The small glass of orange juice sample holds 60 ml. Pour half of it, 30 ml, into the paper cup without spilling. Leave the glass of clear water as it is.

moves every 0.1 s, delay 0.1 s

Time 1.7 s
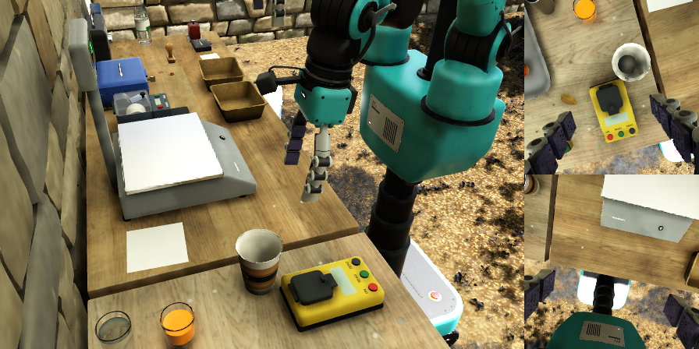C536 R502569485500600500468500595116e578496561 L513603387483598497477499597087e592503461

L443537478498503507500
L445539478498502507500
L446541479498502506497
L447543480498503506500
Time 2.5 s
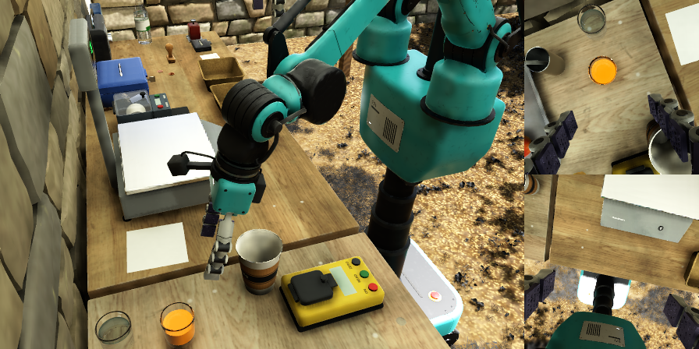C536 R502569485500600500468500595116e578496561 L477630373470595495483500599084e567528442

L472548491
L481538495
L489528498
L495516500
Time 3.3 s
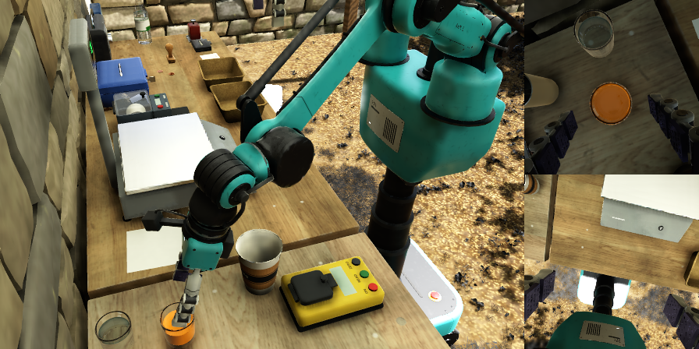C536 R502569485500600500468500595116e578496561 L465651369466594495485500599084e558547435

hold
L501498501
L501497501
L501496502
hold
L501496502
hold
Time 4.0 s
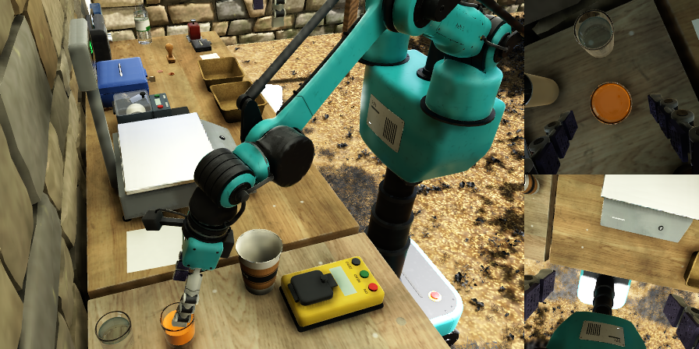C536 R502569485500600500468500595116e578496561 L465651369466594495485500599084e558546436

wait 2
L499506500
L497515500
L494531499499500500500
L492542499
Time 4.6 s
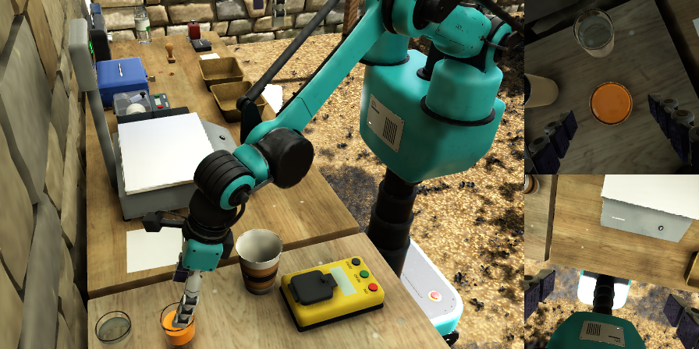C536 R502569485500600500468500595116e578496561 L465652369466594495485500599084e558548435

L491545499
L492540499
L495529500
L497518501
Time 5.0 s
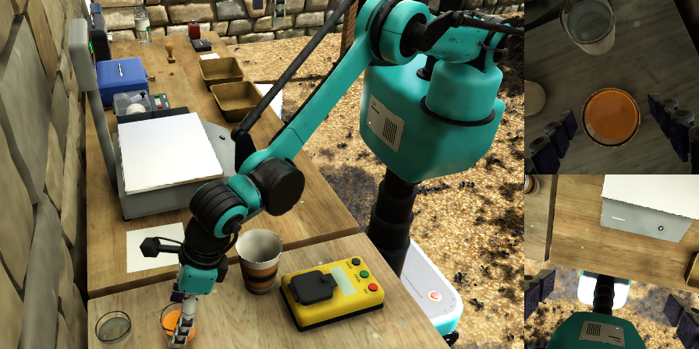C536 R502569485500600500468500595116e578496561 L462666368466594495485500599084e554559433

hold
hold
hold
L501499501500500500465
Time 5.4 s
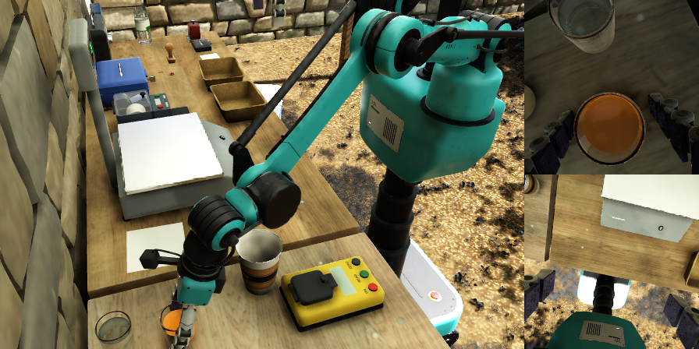C536 R502569485500600500468500595116e578496561 L461671368466594495485500599084e553564433

hold
hold
hold
hold
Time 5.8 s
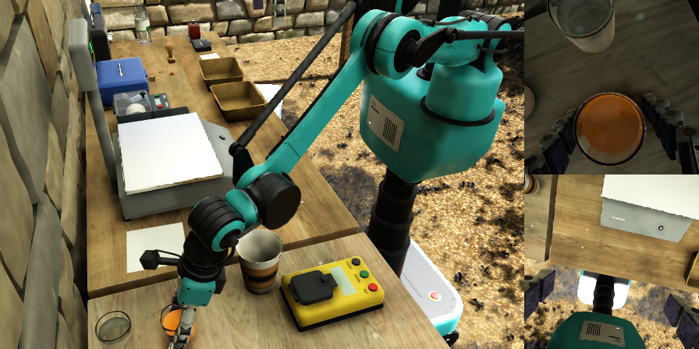C536 R502569485500600500468500595116e578496561 L461671368466594495485500599059e553564433

hold
hold
hold
L500492502
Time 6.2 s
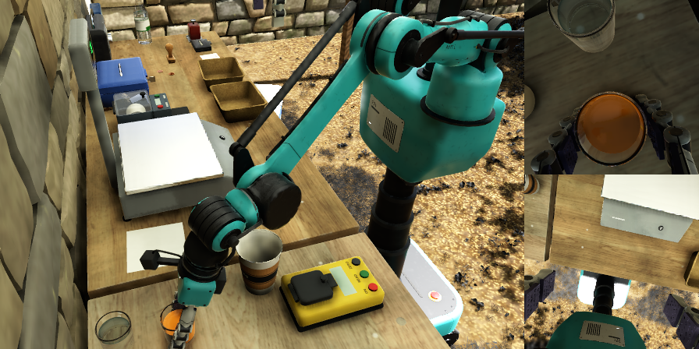C536 R502569485500600500468500595116e578496561 L461671368466594495485500599057e553564433

L500485502
L502471503500502500500
L505458506500505500500
L509446511500511500500
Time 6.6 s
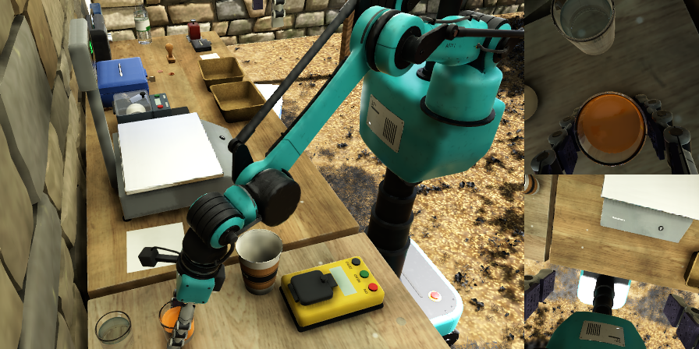C536 R502569485500600500468500595116e578496561 L461667368466594495486500599057e554559433

L514440517500517501500
L520443524501521503500
L526449531502522505500
L531459537503522507500
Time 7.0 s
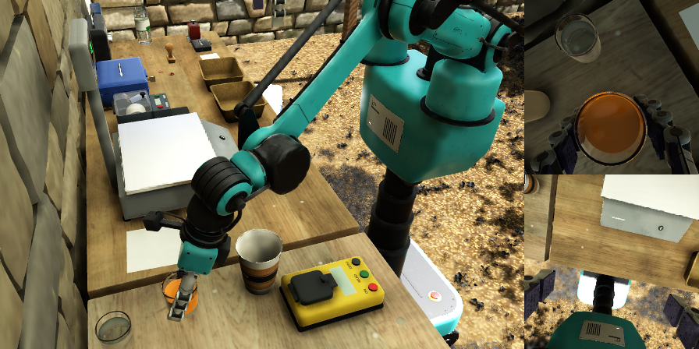C536 R502569485500600500468500595116e578496561 L465652372465594500501500600057e558547435

L534468542504521508500
L536476545504521510500
L537483545504521510500
L537488545504520511500
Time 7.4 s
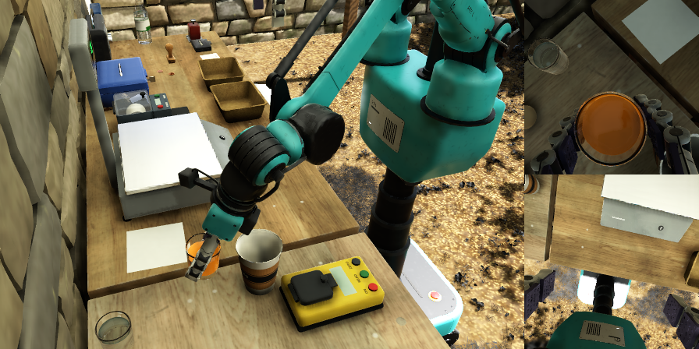C536 R502569485500600500468500595116e578496561 L475641384459590512524498597057e566532439

L535493543504519511500
L531495537503516510500
L525497531503513508500
L518497523502510506500
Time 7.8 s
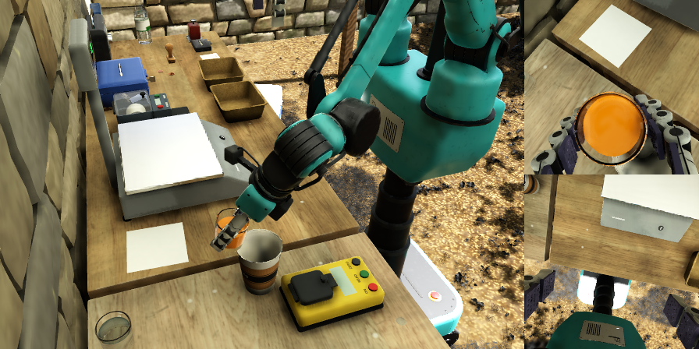C536 R502569485500600500468500595116e578496561 L486639397452584524544499590057e573524441

L512498516501507504500
L507498509
L504498505
hold
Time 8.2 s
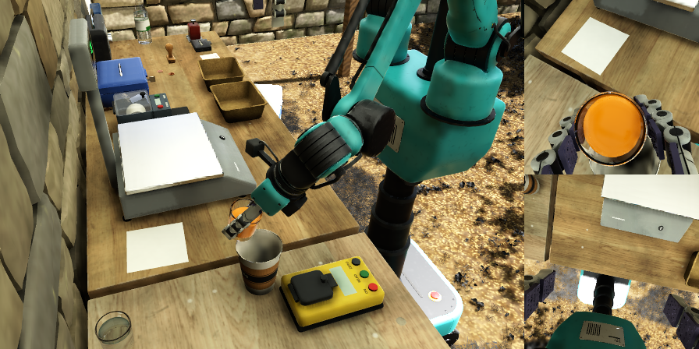C536 R502569485500600500468500595116e578496561 L490639403450581530552500586057e575523441

hold
hold
hold
hold
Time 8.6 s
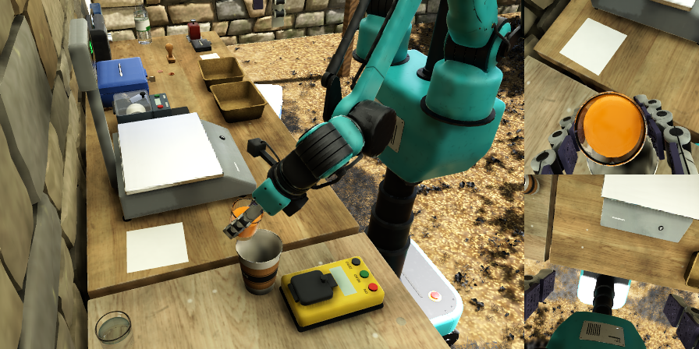C536 R502569485500600500468500595116e578496561 L490639403450581530552500585057e575523441

hold
hold
hold
L500497502503500504500
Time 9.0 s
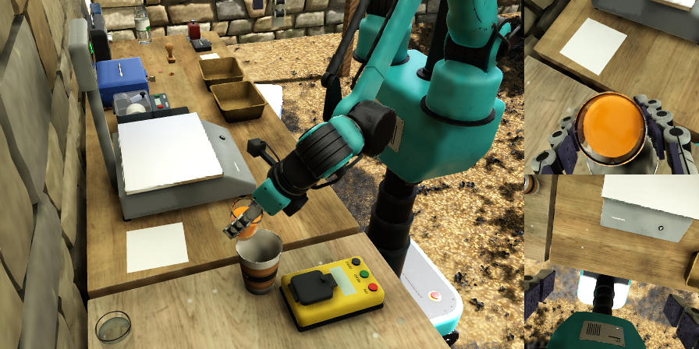C536 R502569485500600500468500595116e578496561 L490639403450581530552500585057e575523441

L500497502505500509500
L499498502509500514500
L499498501511500518500
L499498501513500521500
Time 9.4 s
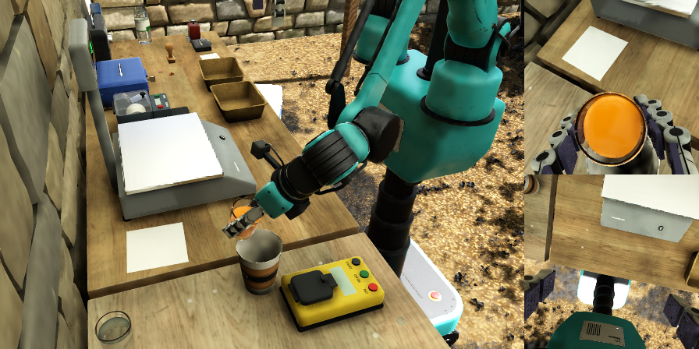C536 R502569485500600500468500595116e578496561 L490639404444576534552500585057e575524439

L500497502513500522500
L500497502513500522500
L501497502513500522500
L501497501513500522500
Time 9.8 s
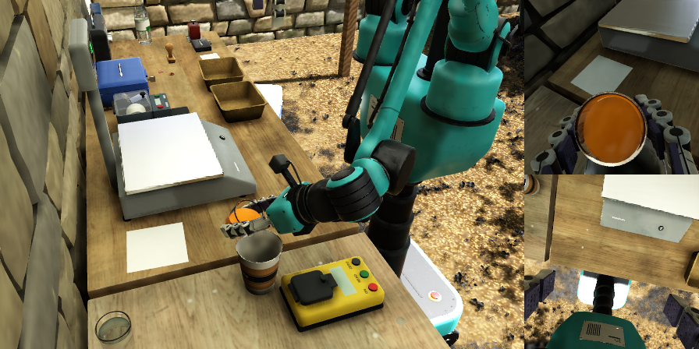C536 R502569485500600500468500595116e578496561 L489639404427552544552500586057e575535429

L502498500513500522500
L502499500512501519500
L502500500509501515500
L502500501506501510500
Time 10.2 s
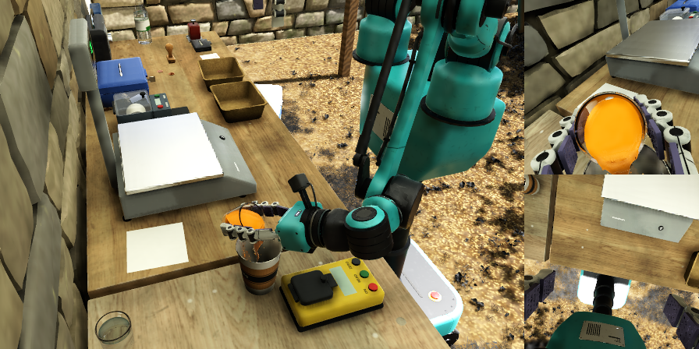C536 R502569485500600500468500595116e578496561 L490639404418528550552500586057e574547421

L501499502504500506500
hold
hold
hold
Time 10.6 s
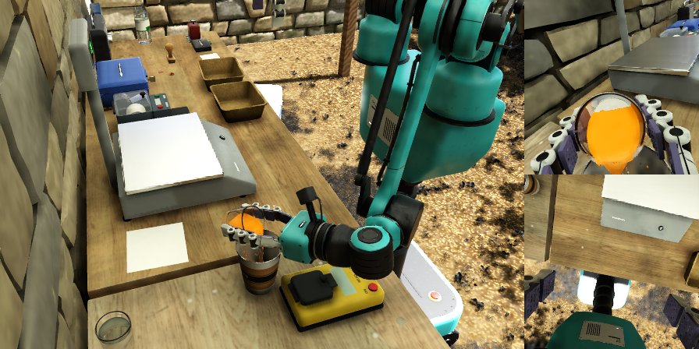C536 R502569485500600500468500595116e578496561 L490640404416520551552500585057e574551420

L501497501499500499500
L501496501496500495500
L501495502493500490500
L500495502490500485500
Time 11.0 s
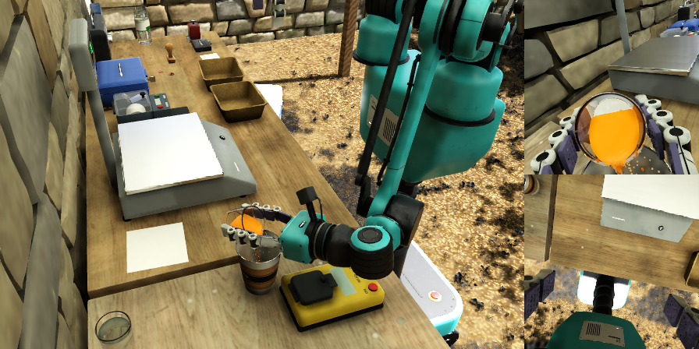C536 R502569485500600500468500595116e578496561 L490639404417523551552500585057e574548421

L500495503488500482500
L500496502487500479500
L501497502487500479500
L502497501487500478500
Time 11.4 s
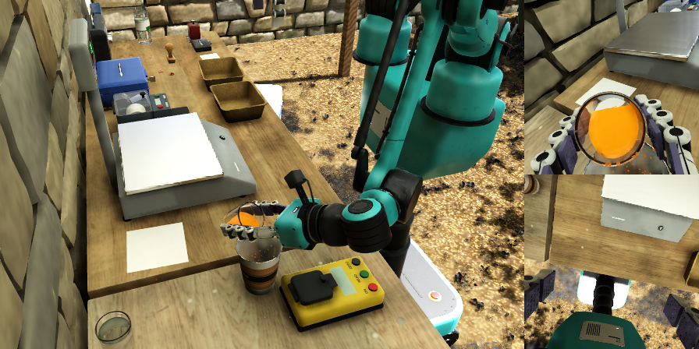C536 R502569485500600500468500595116e578496561 L489639404423542547552500585057e575539426

L503497501486500478500
L503497500486500478500
L503497500486499479500
L503497500488499482500
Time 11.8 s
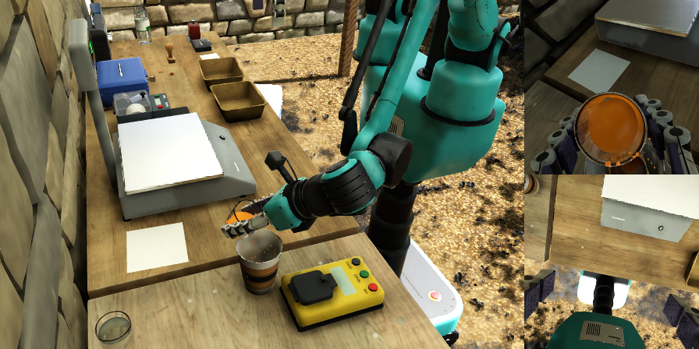C536 R502569485500600500468500595116e578496561 L490639404436566540553500585057e575528435

L503497500491500486500
hold
L502497500497500496500
hold
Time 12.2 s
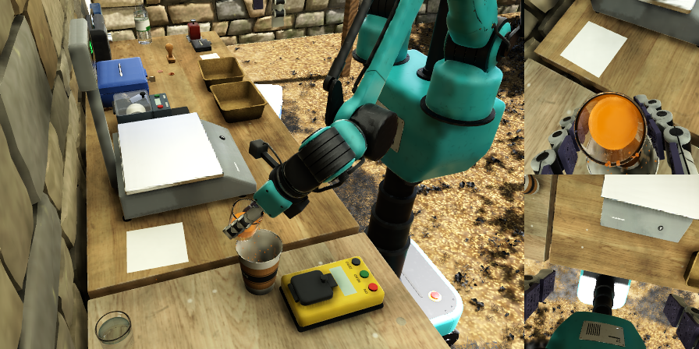C536 R502569485500600500468500595116e578496561 L490639403449580531552500585057e575523441

hold
hold
hold
hold
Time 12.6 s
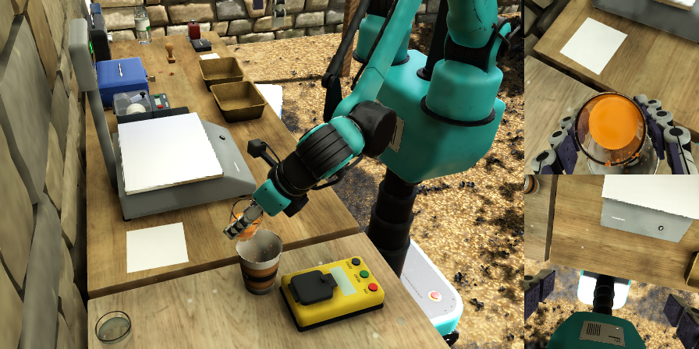C536 R502569485500600500468500595116e578496561 L491639403450581530552500585057e575523441

L497497498500498499500
L493497492500496497500
L485497483499492494500
L478497473498488492500
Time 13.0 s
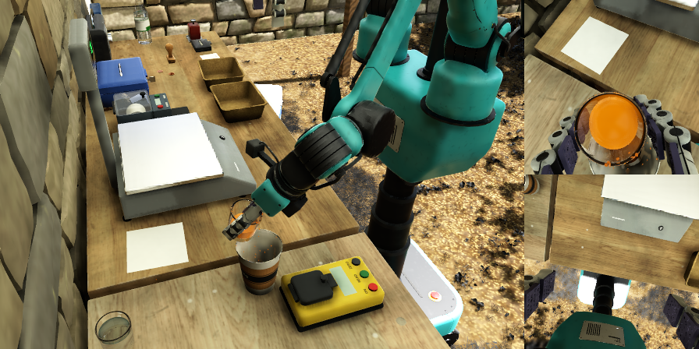C536 R502569485500600500468500595116e578496561 L490639402450581530551500586057e574523441

L470499464497484490500
L466501459496481489500
L463505456496479489500
L462510455495478490500
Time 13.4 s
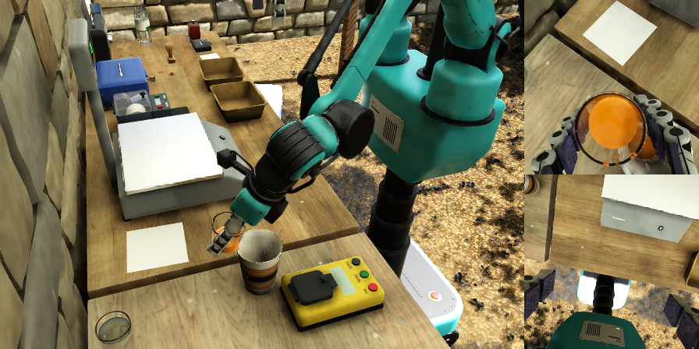C536 R502569485500600500468500595116e578496561 L481639392455587521537497593057e570527440

L463518456495477491500
L465526458495477492500
L470537463496477493500
L475545469497477495500
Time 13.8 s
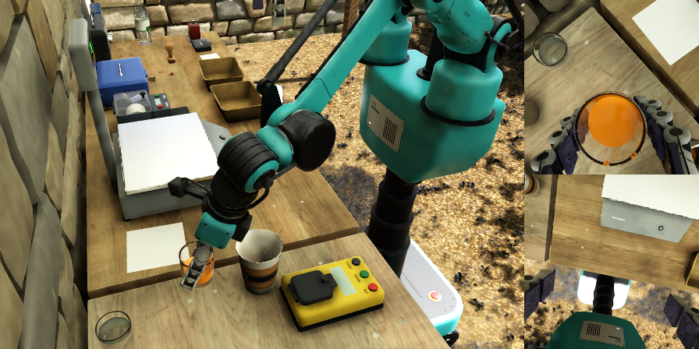C536 R502569485500600500468500595116e578496561 L468647376463593506511498599057e560543436

L482550479498479498500
L488549487498482499500
L494542493499488500500
L498533497
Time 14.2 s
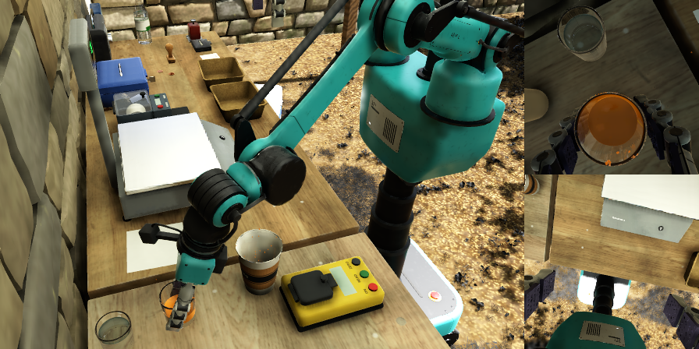C536 R502569485500600500468500595116e578496561 L462663369466594496489500599057e554558433

L500522499
L500514500500500500527
L501507501
hold
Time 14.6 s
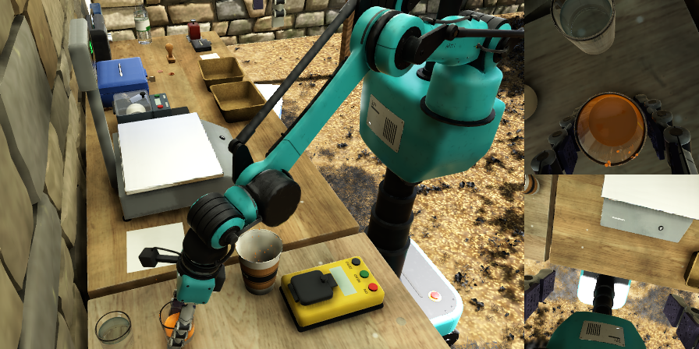C536 R502569485500600500468500595116e578496561 L461671368466594495485500599057e553563433

hold
hold
hold
hold
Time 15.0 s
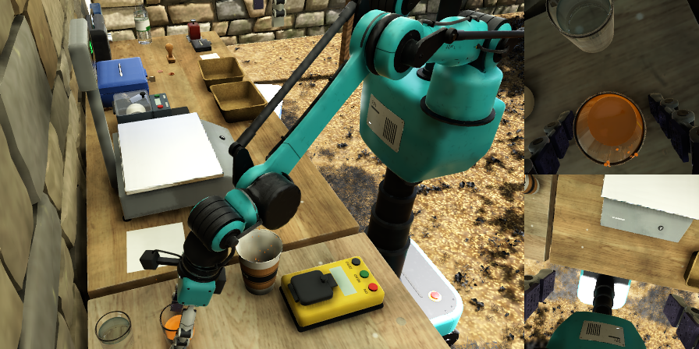C536 R502569485500600500468500595116e578496561 L461672368466594495486500599084e553564432

hold
L502492501
L503484502
L506469502
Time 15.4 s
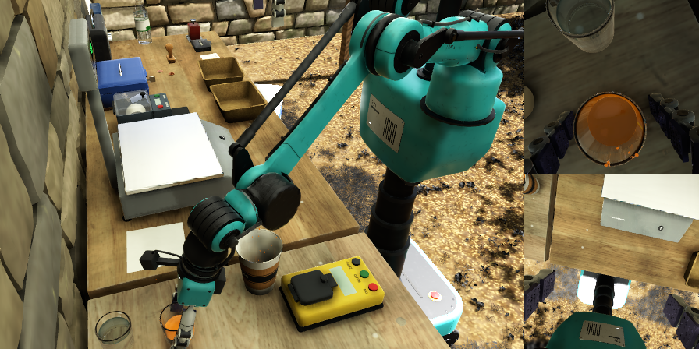C536 R502569485500600500468500595116e578496561 L461671368466594495486500599084e553563433

L508456503
L511444503
L512437504
L514435506
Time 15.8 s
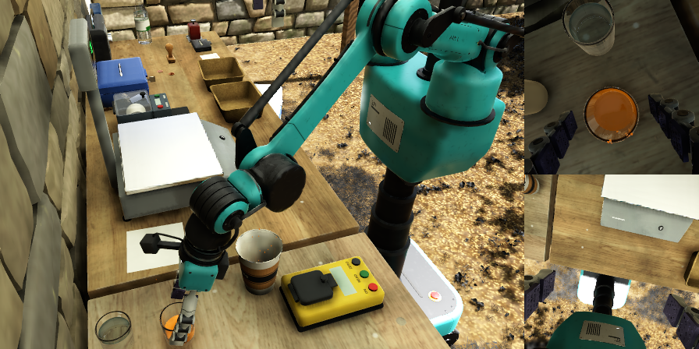C536 R502569485500600500468500595116e578496561 L463660368466594495486500599084e556554434

L516436509
L518441512
L520449514
L518462514
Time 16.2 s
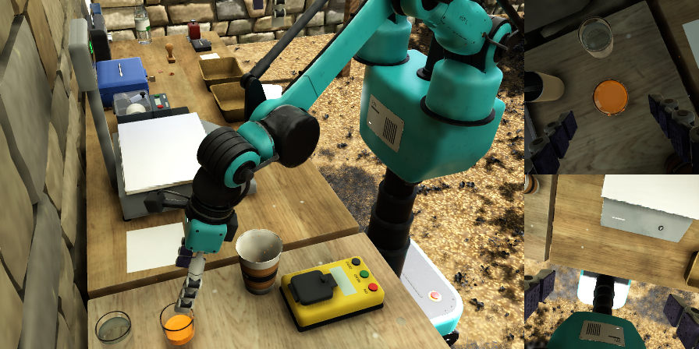C536 R502569485500600500468500595116e578496561 L468641370466594495486500599084e561538438

L514474512
L508485508
hold
hold
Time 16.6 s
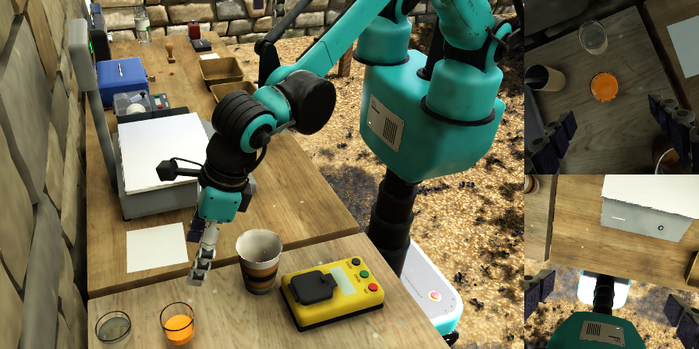C536 R502569485500600500468500595116e578496561 L473631374466594495486500599084e566529442

hold
hold
hold
hold
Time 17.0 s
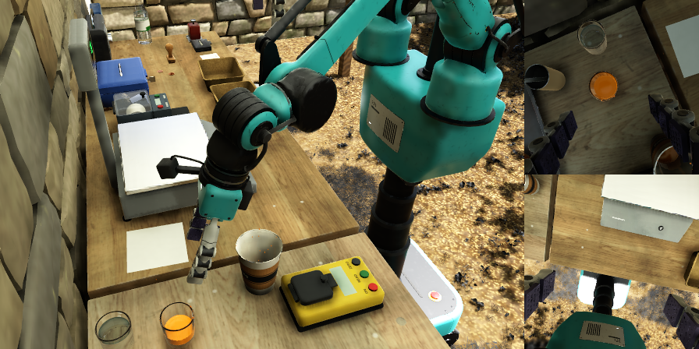C536 R502569485500600500468500595116e578496561 L473630374466594495486500599084e566529442

hold
L501498501
hold
hold
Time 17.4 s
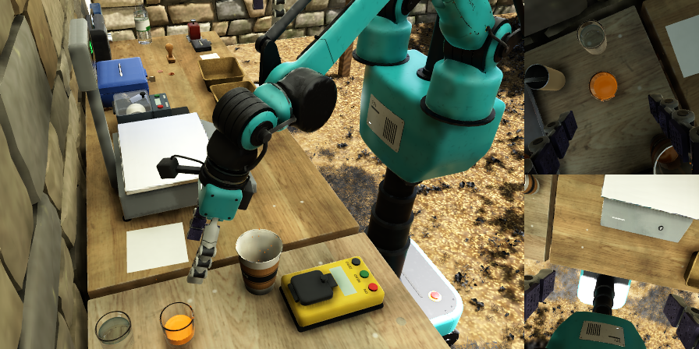C536 R502569485500600500468500595116e578496561 L473630374466594495486500599084e566529442

hold
hold
hold
hold
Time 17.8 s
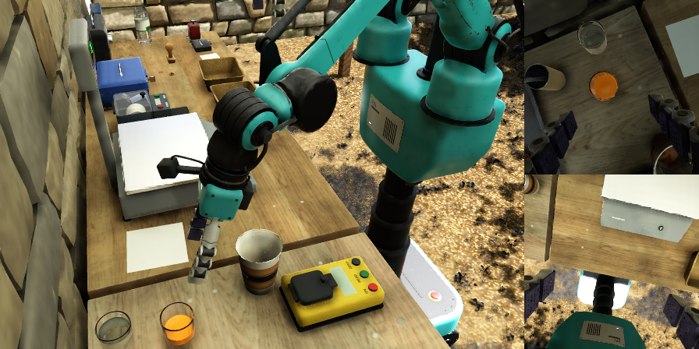C536 R502569485500600500468500595116e578496561 L473630374466594495486500599084e566529442

hold
hold
hold
hold
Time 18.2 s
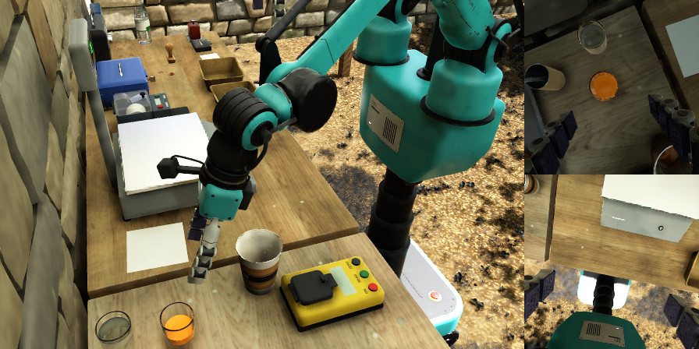C536 R502569485500600500468500595116e578496561 L473630374466594495486500599084e566529442

done
